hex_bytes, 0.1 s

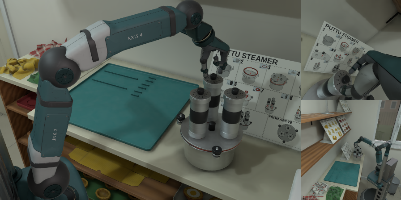R 191 483 878, 0 100 0, 90 0 44, 25, tips 15 19 124, 15 73 125, 7 44 66. Base. Camera 781, -1 56 83, 100 2 0

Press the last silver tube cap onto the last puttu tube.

7F073E78E800800800BED80080E8007FC7DF7FF80080380E800800800
